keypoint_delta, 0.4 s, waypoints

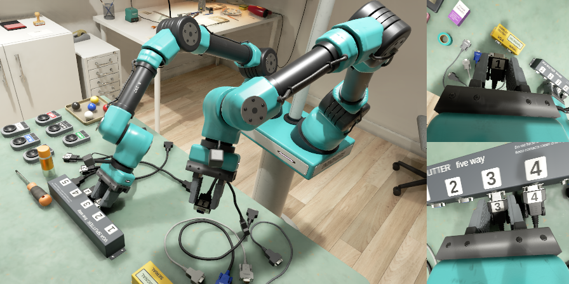R -246 724 680, -44 76 -48, -72 2 70, 33. L 30 494 481, -16 82 -54, -96 0 29, 33. Camera 765, 6 59 81, 100 -10 0

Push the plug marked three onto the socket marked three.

R494500493475501522522499476 L500500500531500490469500509
